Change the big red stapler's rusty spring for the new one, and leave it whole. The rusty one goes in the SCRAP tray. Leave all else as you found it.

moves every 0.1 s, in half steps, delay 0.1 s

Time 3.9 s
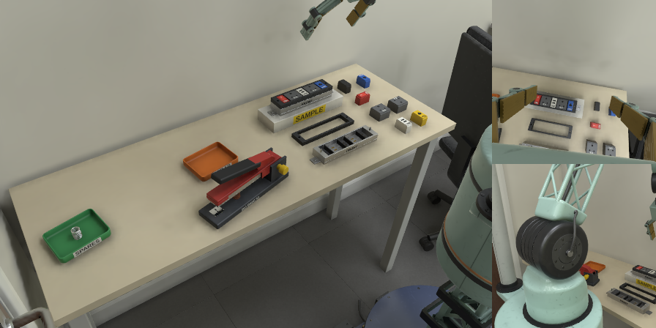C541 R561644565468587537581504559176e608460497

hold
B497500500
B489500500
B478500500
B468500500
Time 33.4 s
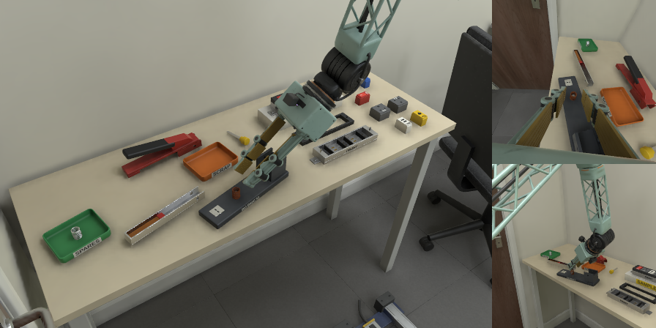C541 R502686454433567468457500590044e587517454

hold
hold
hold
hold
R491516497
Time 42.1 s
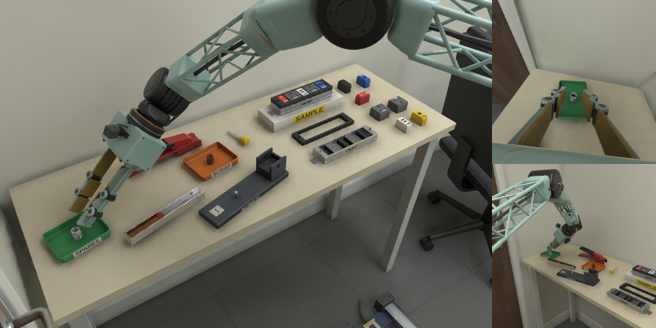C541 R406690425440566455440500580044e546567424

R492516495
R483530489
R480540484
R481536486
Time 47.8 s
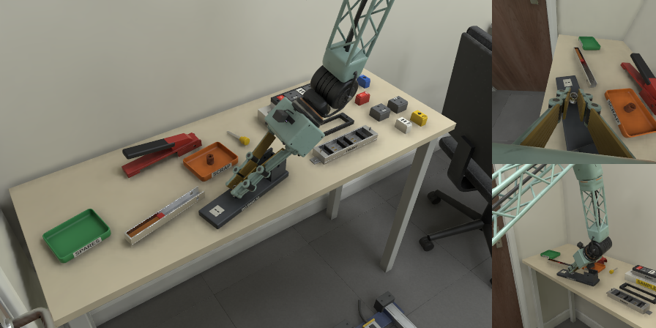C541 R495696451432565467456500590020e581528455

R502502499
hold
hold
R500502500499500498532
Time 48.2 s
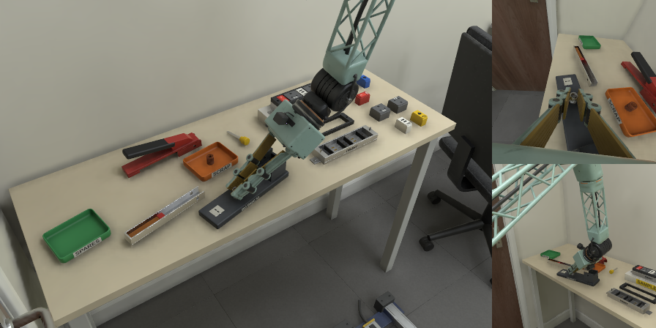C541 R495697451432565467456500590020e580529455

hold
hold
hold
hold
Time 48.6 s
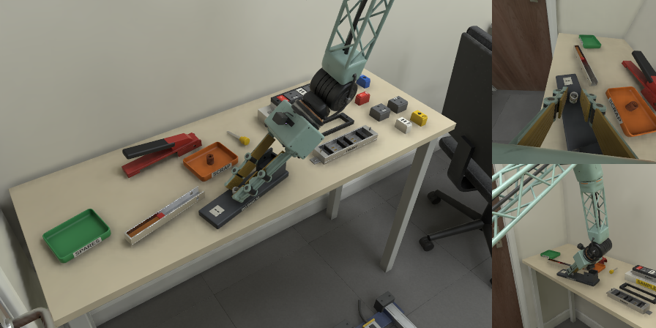C541 R495697451432566467456500590043e580529455

hold
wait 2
R500476500
R497454499
R485450495500496500500
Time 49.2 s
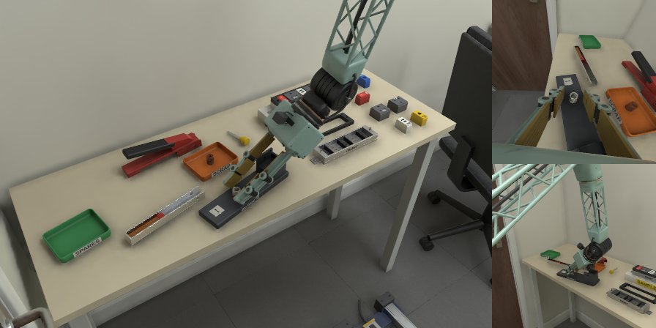C541 R495696451432566467456500590052e581527455

R463466491500490500500
R434484483500484500500
R411498477500478500500
R400510475500476500500
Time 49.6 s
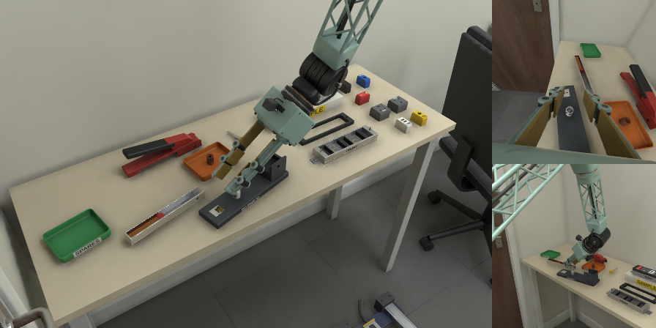C541 R490687450434566464452500588052e580523450

R400512475499476503500
R405512476499478503500
R412514479499480503500
R431510483501486504500
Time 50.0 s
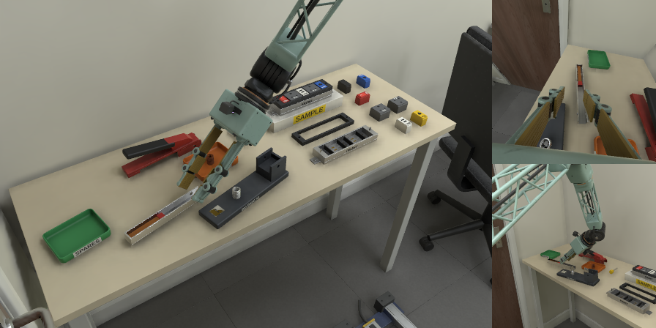C541 R469689444443566451436501577052e569537446

R455508489502494506500
R478502493499498506500
R493500497
hold
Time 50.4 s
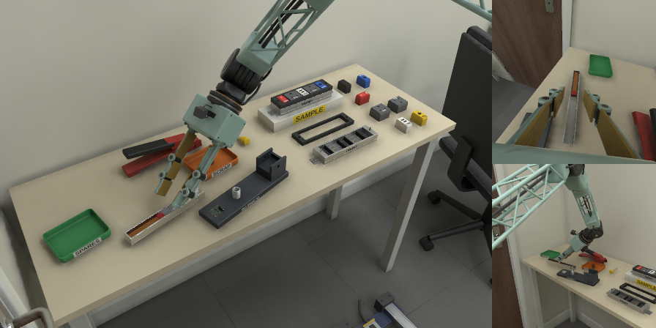C541 R455691441449566445427501569052e563546444

hold
R501500502501502502500
hold
hold
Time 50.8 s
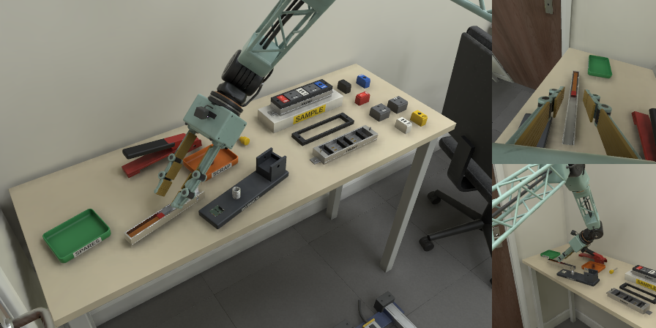C541 R455691441448566446428500569052e563546444

hold
R492516491
R483530485
R481540482
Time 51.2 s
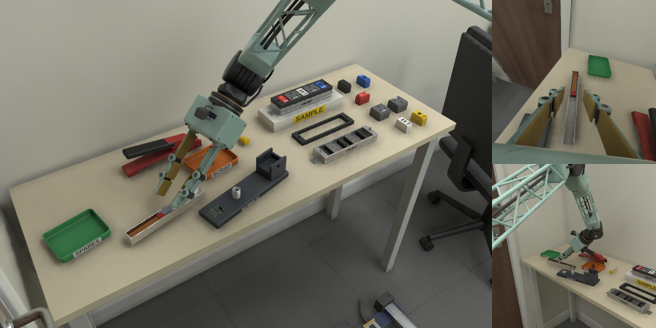C541 R455692441447566446428500570052e563547444

R482536483
R486530485
R488524489
R495508496
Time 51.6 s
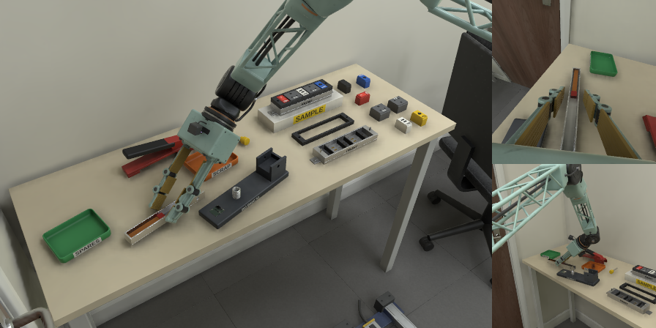C541 R451700437448566445428501569052e559554442

R499504498
hold
hold
hold
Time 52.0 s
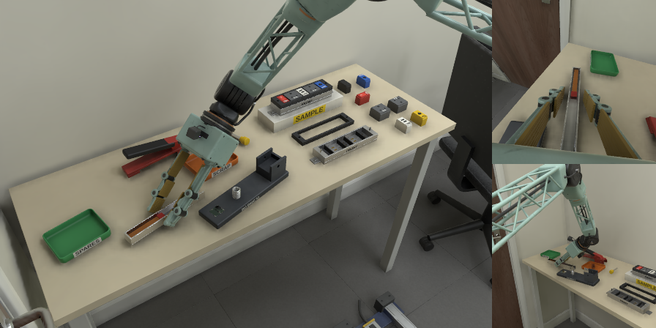C541 R450702436447565446428500570052e558555442

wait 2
R500500500500500500460
R500500500500500500460
R500500500500500500460
hold
R500500500500500500460
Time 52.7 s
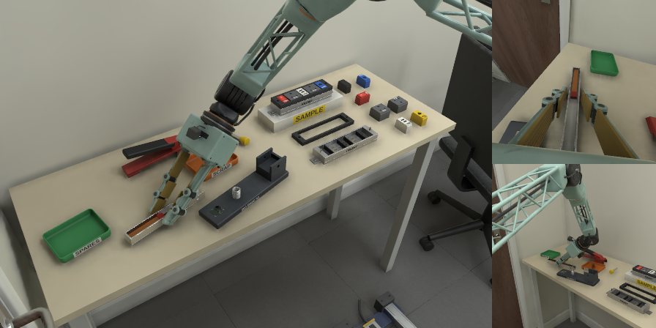C541 R450702436447566446428500570034e558555442

hold
hold
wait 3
R504476502
R510452505
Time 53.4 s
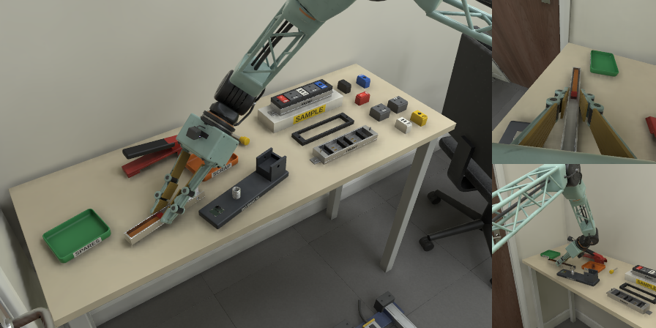C541 R450701436447566446428500570028e558555442

R530440514
R552444521
R572450529499498498500
R587458534
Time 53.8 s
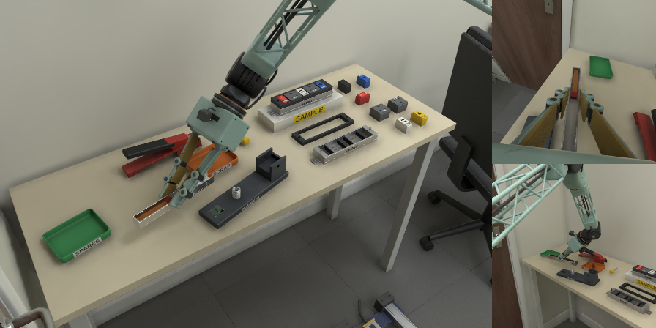C541 R458689439446566447429499571028e564543443

R593468537499496496500
R595474539
R595480539499496496500
R596486540
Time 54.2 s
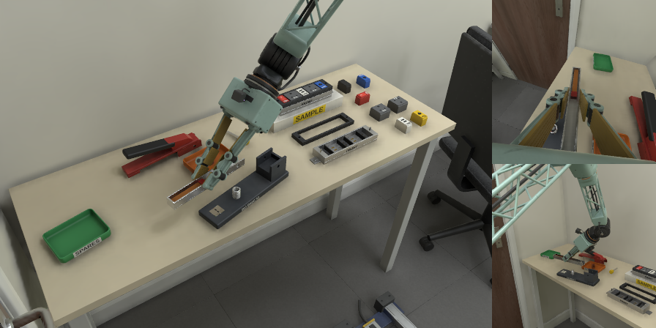C541 R479682448447567448429499571028e575530449

R591490536499496496500
R580498531
R552506521
R529512512501498497500
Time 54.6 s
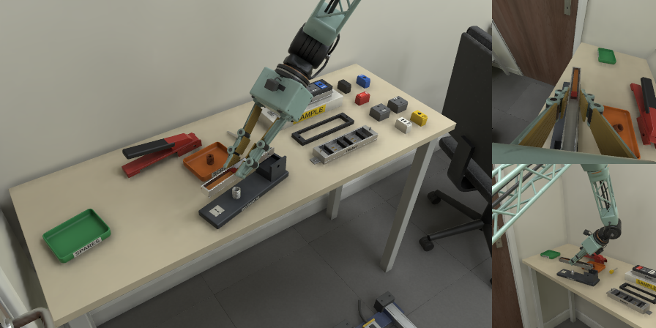C541 R497681455448567448429499570028e585524457

R512512504
hold
hold
hold
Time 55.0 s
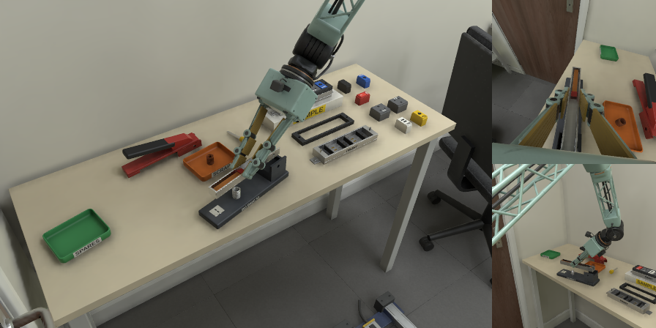C541 R499683456449568447428500569028e586524459

hold
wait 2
R500502500
R500506500498502501500
R500512500
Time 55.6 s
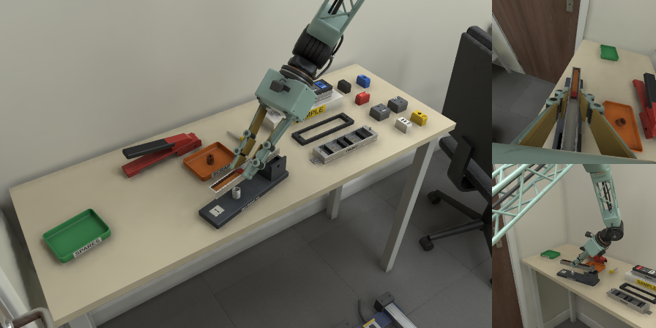C541 R499683456449568447428500570028e586524459

R500516500
R500518500
R502520499
R503520501
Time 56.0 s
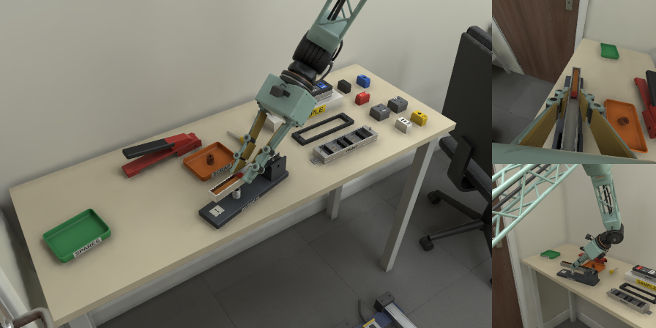C541 R499687456449568447428500570028e585527460

R502518503
R503512505
R506508506
R505508504
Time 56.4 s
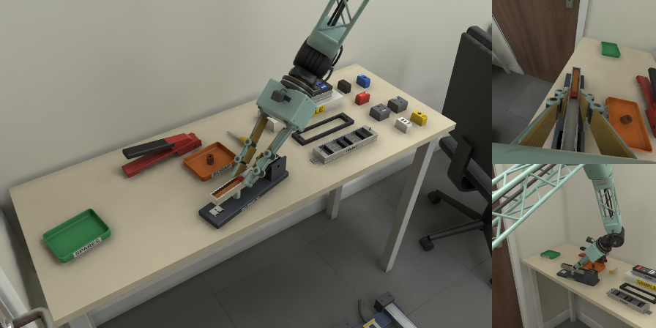C541 R500690457448567447428500570028e585530461

R501504502502500499500
hold
hold
hold
R500502500502500499530
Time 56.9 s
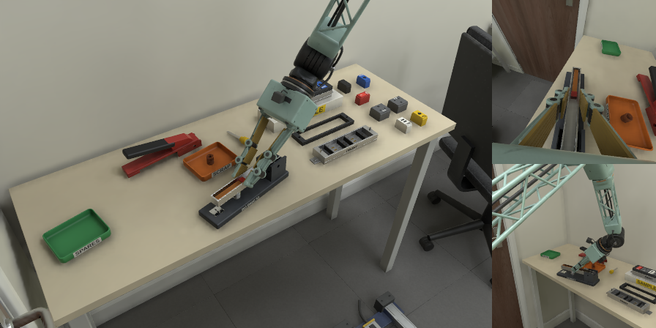C541 R500691457448568447429500570028e585531462

hold
hold
hold
hold
hold
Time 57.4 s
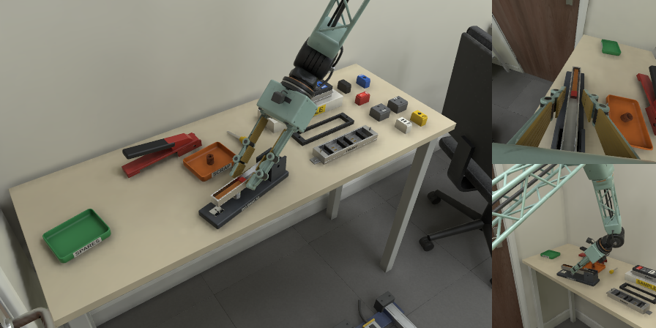C541 R500691457449568448429500570052e585531461

hold
hold
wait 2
R501476502
R499452503
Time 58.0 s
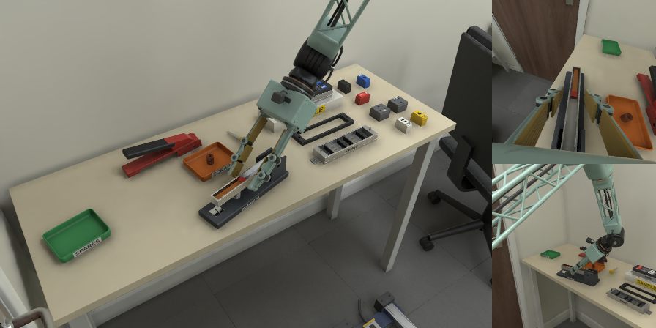C541 R500691457449568448429500570058e585530461

R486446512500502500500
R468462524
R444478542501504497500
R425488556501506497500
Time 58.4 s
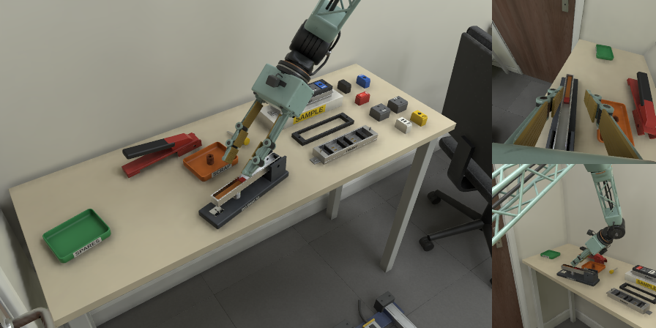C541 R495681461448569449430500571058e587524459

R415498563502508499500
R411506565503510501500
R411506565503512501500
R411506565504512502500
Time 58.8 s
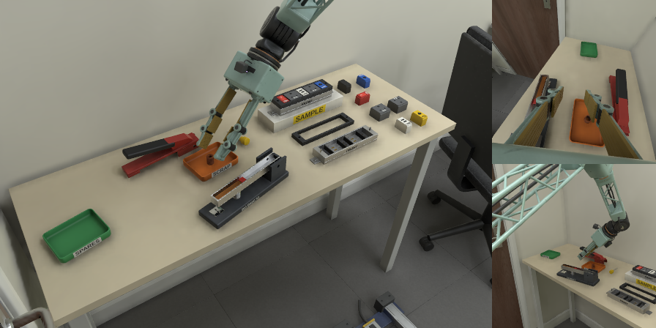C541 R477680475449571451433502574058e582534460

R412506567506512501500
R414506566506512501500
R416506562505512504500
R422506556503512505500
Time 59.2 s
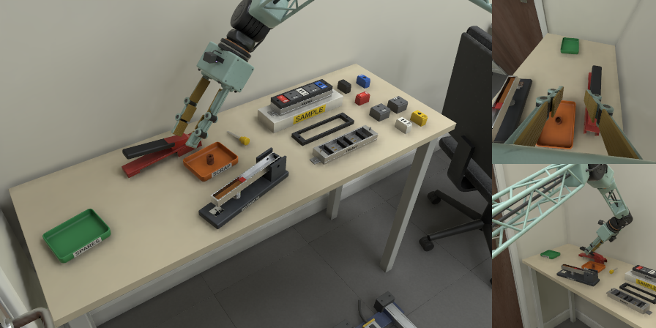C541 R458681489448573456437503578058e575550462

R439504542503510505500
R456506528503508505500
R478502514
hold
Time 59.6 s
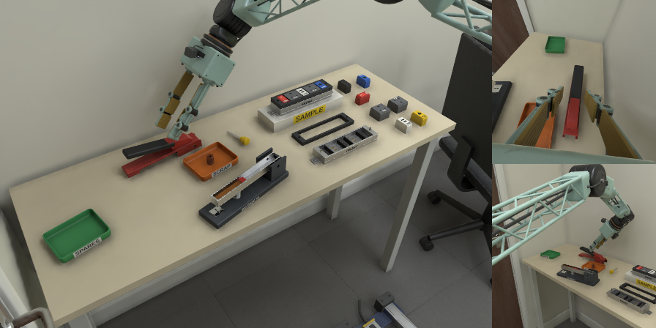C541 R447682498447574459440502580058e571565463

hold
hold
hold
hold
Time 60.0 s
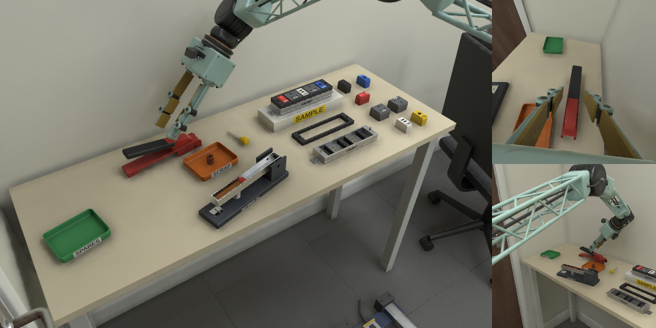C541 R447682498445573460441500581058e572565463

hold
hold
R490516495
R482534490
R480546487
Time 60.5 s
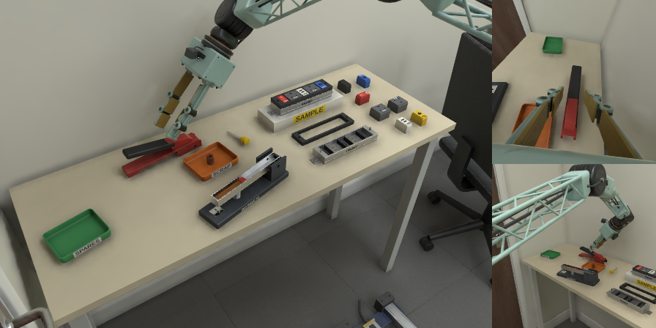C541 R447682498445573460441500581058e571566463

R482540488
R486532490
R487526492
hold
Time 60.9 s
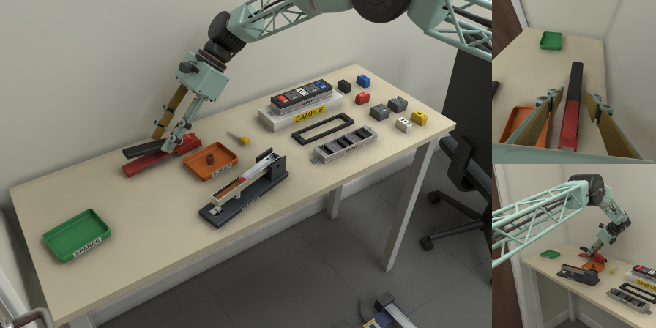C541 R442692495445573460441501581058e568575462

R499504498
R500500500
hold
hold
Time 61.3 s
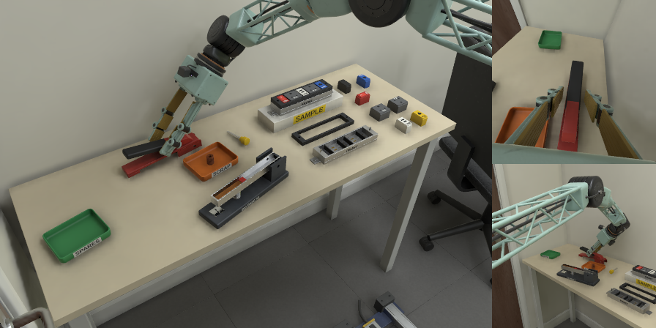C541 R441694494445573460441500581058e568576462

hold
R500500500500500500460
R500500500500500500460
R500500500500500500460
hold
R500500500500500500460
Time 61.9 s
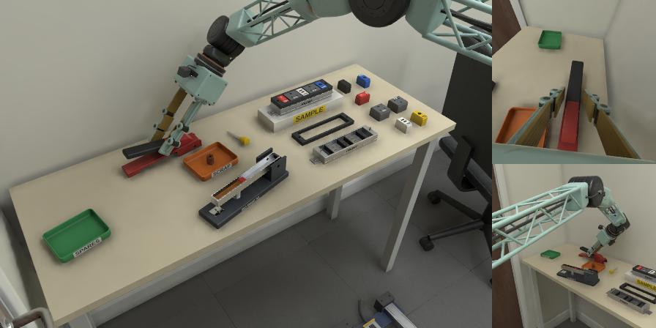C541 R441694494445573460441500581042e568576462

R500500500500500500464
hold
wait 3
R503478498
R510456493
